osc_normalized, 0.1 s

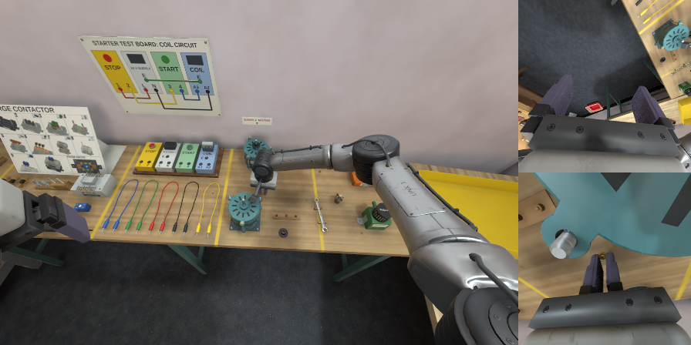R 551 -317 47, 0 0 -100, 73 68 0, 9. L 448 143 493, 0 0 -100, 0 -100 0, 94. Base. Camera 218 -44 762, 47 -35 -81, -60 -80 0

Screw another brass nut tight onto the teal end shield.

[0.003, 0.035, 0.102, 0.001, -0.005, 0.240, 1.00, 0.000, 0.000, 0.000, 0.000, 0.000, 0.000, -1.00, 0.000, 0.000, 0.000]
